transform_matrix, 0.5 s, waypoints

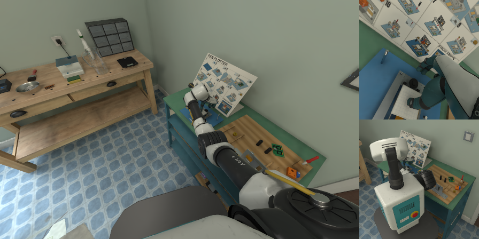R 628 -361 53, 1 2 -100, 34 -94 -1, 67, tips 15 5 124, 24 88 126, 6 88 125, -10 41 66, -21 39 59. Base. Head -15 48. Camera 84 -24 655, 62 -17 -76, -26 -97 1
matrix: 0.939 0.343 0.015 0.628 0.343 -0.939 0.017 -0.361 0.020 -0.011 -1.000 0.053; gripper: 0.067; thumb: 0.015 0.005 0.124; index: 0.024 0.088 0.126; middle: 0.006 0.088 0.125; ring: -0.010 0.041 0.066; little: -0.021 0.039 0.059
base: 0.000 0.000 0.000
head: -0.260 0.837

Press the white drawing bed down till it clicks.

matrix: 0.939 0.343 0.018 0.627 0.343 -0.939 0.015 -0.361 0.022 -0.008 -1.000 0.038; thumb: 0.015 0.007 0.124; ring: -0.010 0.040 0.065; little: -0.021 0.040 0.058
head: -0.256 0.838
